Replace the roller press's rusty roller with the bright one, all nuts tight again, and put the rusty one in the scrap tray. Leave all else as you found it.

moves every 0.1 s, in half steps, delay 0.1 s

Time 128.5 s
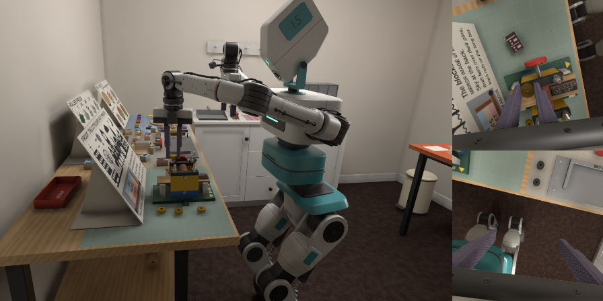C518 R506564583500600500471500596128e506521654 L458591501500600500596500528025e522529462

L502500498500382500500e504486503
L502500498500382500500
L502498498500382500500e503484505
L502498498500382500500
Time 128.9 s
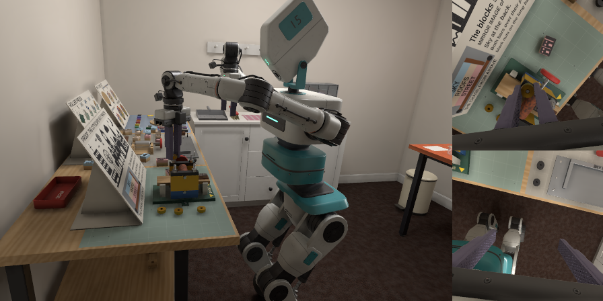C518 R506564583500600500471500596128e506521654 L458591501500600500548500588025e523527462

L502498498500382500500e505482507
L502496500500382500500
L502496500500382500500
L502496500500382500500e505482509
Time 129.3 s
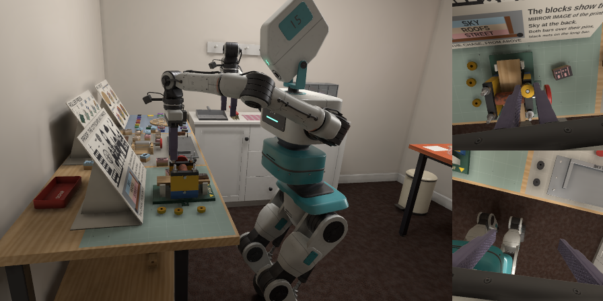C518 R506564583500600500471500596128e506521655 L458591501500600500461500592025e523524464

L502496500500382500500
L502496500500382500500e506480511
L502496500500382500500
L502496500500382500500e506480513
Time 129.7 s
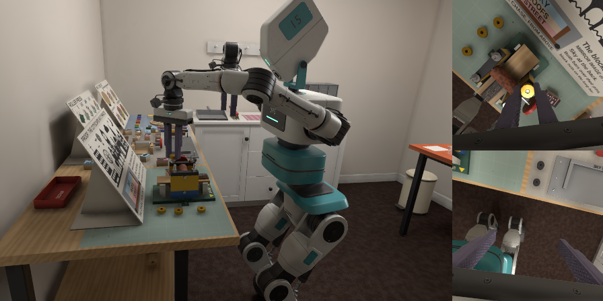C518 R506564583500600500471500596128e506521655 L458591501500600500401500517025e525520466

L502496500500382500500
L500498500500390500500
L500500500500432500500e505488509
hold
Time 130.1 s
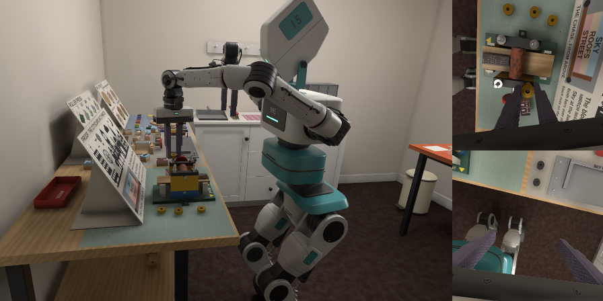C518 R506564583500600500471500596128e506521655 L458591501500600500417500444025e525517468

hold
L500500500500500500500
hold
L500496500
L500480500
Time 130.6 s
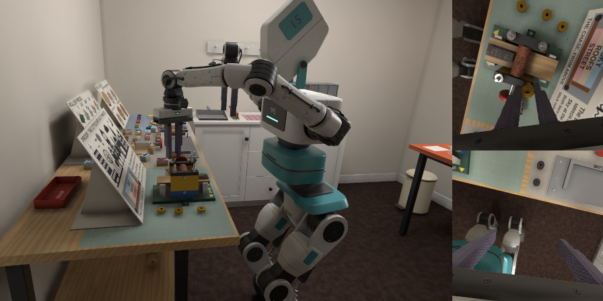C518 R506564583500600500471500596128e506521655 L458591501500600500423500436025e526516469

L501464494500504500500
L502464466500522500500
L505476430500540500500
L508492402500552500500e522504441
